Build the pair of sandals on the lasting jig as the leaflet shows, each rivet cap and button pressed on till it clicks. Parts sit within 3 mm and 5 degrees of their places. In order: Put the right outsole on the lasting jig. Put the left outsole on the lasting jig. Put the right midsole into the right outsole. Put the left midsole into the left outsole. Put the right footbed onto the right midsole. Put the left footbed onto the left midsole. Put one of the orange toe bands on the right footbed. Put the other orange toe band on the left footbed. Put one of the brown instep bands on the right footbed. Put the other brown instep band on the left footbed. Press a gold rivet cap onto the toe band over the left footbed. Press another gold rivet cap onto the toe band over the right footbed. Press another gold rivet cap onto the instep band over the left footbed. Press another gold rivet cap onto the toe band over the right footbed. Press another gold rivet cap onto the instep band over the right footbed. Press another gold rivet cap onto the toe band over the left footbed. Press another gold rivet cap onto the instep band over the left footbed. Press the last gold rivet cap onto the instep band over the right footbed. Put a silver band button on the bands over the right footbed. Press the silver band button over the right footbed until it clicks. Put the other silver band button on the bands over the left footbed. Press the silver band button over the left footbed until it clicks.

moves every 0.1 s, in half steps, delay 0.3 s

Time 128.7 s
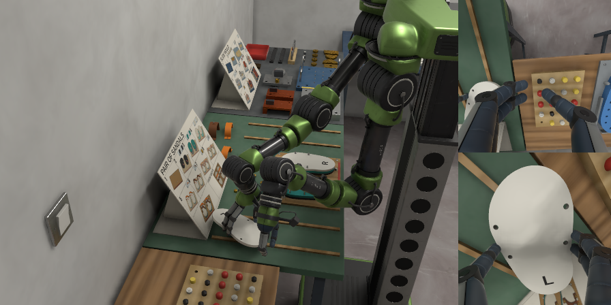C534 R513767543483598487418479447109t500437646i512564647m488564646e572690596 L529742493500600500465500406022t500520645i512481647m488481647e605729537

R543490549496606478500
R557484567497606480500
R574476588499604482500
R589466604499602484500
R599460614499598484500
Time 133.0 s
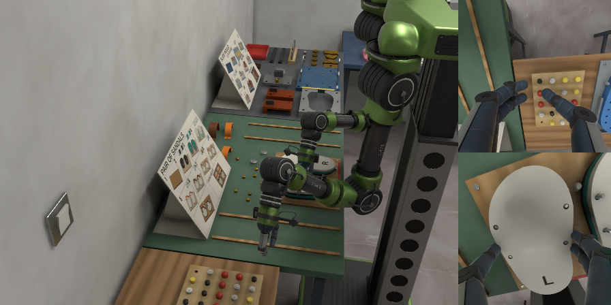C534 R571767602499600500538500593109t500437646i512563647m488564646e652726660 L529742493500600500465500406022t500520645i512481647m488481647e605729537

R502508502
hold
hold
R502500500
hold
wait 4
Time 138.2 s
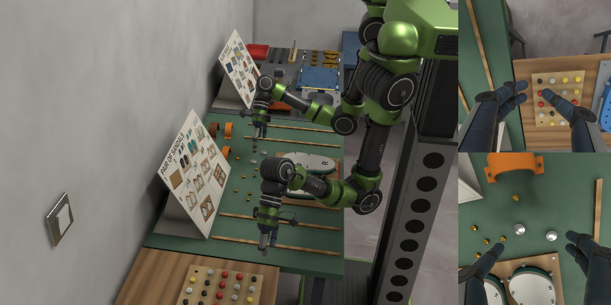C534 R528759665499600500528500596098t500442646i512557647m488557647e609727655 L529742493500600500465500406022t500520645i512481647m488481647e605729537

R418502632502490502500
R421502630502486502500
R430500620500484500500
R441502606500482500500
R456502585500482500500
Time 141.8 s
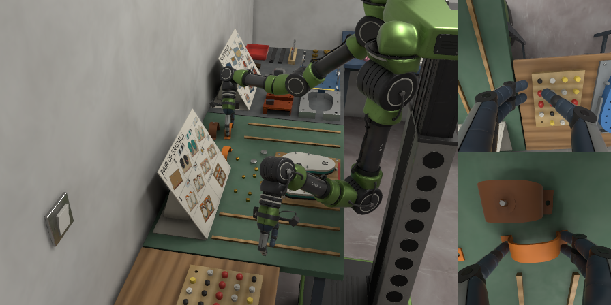C534 R501774712500600501511499599080t500451645i512547647m488548647e574702683 L529742493500600500465500406022t500520645i512481647m488481647e605729537

Rt500520498i500486499m500485499
Rt500520498i500484499m500484499
Rm500483499
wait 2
R504478499
R505460495
R521446472500506502500
R541444444500514502500
R568456413500520502500
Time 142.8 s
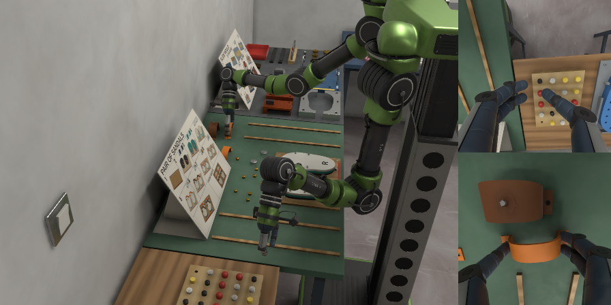C534 R501773712500600501511499599076t500454645i512547647m488547647e574703683 L529742493500600500465500406022t500520645i512481647m488481647e605729537

R588466391499524504500
R602478378498524502500
R610482373498520502500
R614484374498516500500
R616482376498512500500
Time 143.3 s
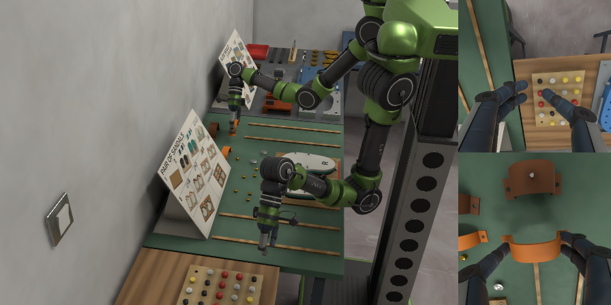C534 R510763699498600501521499598076t500454645i512547647m488547647e592719669 L529742493500600500465500406022t500520645i512481647m488481647e605729537

R619480380
R621478381
R624476385498500498500
R624476387498496498500
R625474391498492498500
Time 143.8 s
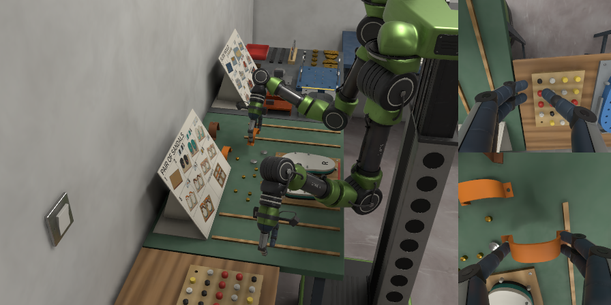C534 R530760676497600501530500595076t500454645i512547647m488547647e612727656 L529742493500600500465500406022t500520645i512481647m488481647e605729537

R624476395497488496500
R616486407497484496500
R602498421497484494500
R573518444497486496500
R545532468
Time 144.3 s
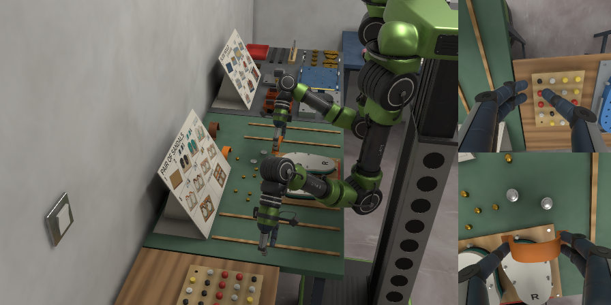C534 R556755651498600501526500596076t500454645i512547647m488547647e641729644 L529742493500600500465500406022t500520645i512481647m488481647e605729537

R524530486
hold
hold
hold
hold
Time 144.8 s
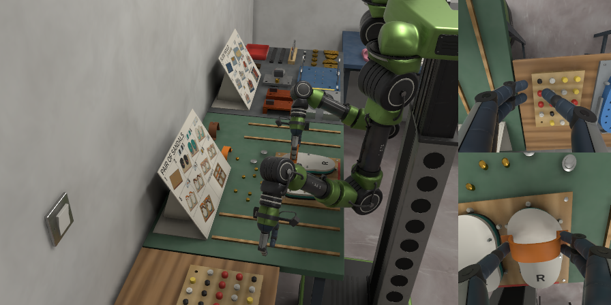C534 R567759642499600500519500598076t500454645i512547647m488547647e652726642 L529742493500600500465500406022t500520645i512481647m488481647e605729537

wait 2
R500502502
R500506502502500500500
R500510502
R500514502504498499500
R500514502
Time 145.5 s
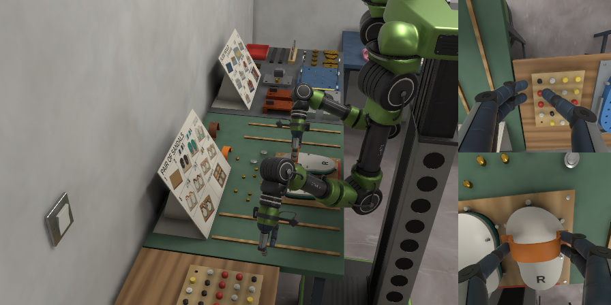C534 R567760642500600500519500598076t500454645i512547647m488547647e653726642 L529742493500600500465500406022t500520645i512481647m488481647e605729537

R500516500
R502514500
R502516500
R502512502
hold
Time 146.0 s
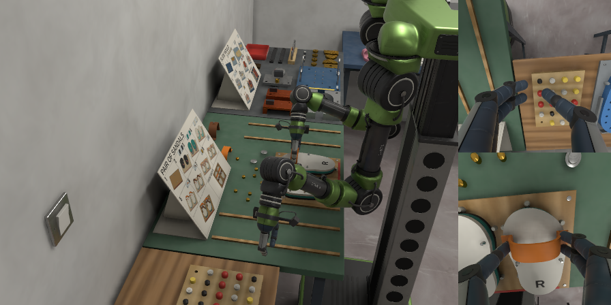C534 R567763642500600501518499598076t500454645i512547647m488547647e653726642 L529742493500600500465500406022t500520645i512481647m488481647e605729537

hold
R502502500
hold
hold
hold
hold
R502500500
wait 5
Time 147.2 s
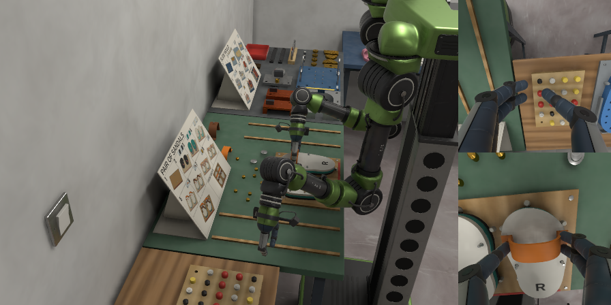C534 R567764642500600501518499598077t500453645i512548647m488547647e653726642 L529742493500600500465500406022t500520645i512481647m488481647e605729537

hold
hold
Rt500513499i500489499m500488499
Rt500504500i500497500m500497500
Rt500499500i500501500m500501500
Rt500498500i500502500m500502500
Rt500497500i500503500m500503500
Rt500495500i500504500m500504500
Rt500488500i500510500m500510500
R502500502t500491500i500507500m500507500
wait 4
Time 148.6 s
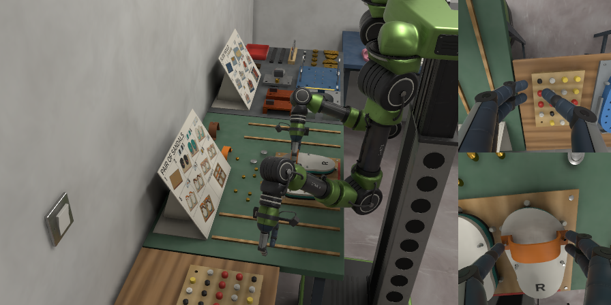C534 R567764642500600501518499598098t500442645i512557647m488557647e653726642 L529742493500600500465500406022t500520645i512481647m488481647e605729537

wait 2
R502496500
R502482500
R500464500
R498448500500502500500
R488440502
R459448509500506500500
R422462518498508502500
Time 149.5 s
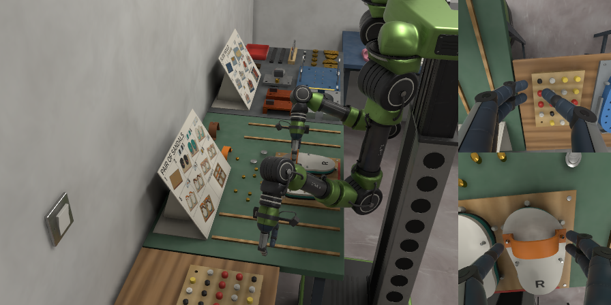C534 R567761642500600501518499598099t500441645i512557647m488557647e653726642 L529742493500600500465500406022t500520645i512481647m488481647e605729537

R389484530
R367500538
R355510544500502500500
R351514544
R352518546500500500500
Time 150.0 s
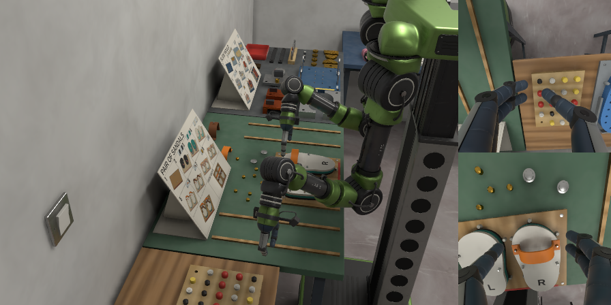C534 R555754645499600501522499597099t500441645i512557647m488557647e640729645 L529742493500600500465500406022t500520645i512481647m488481647e605729537

R354520546
R356520546
R359522543
R370520537500502502500
R387518530
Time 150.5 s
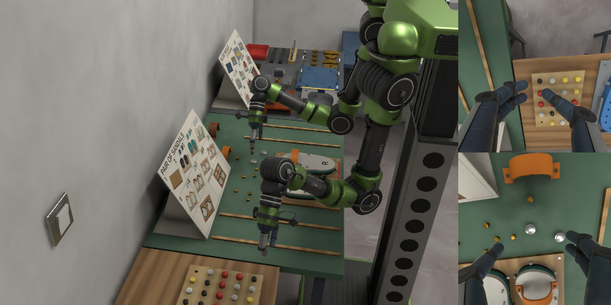C534 R522758656501600500523500597099t500441645i512557647m488557647e606726653 L529742493500600500465500406022t500520645i512481647m488481647e605729537

R410516520
R433512514
R461506507
hold
hold
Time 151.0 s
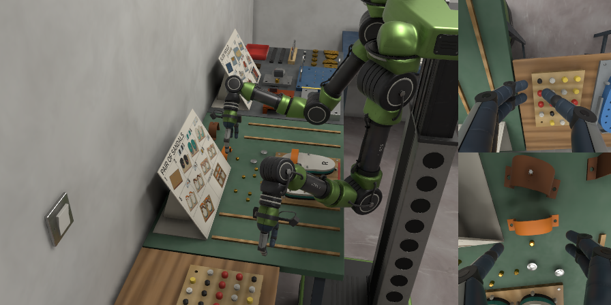C534 R501761662501600500523500597099t500441645i512557647m488557647e589720657 L529742493500600500465500406022t500520645i512481647m488481647e605729537

R500500500
hold
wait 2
R504526499498500500500
R506552499
R506566499
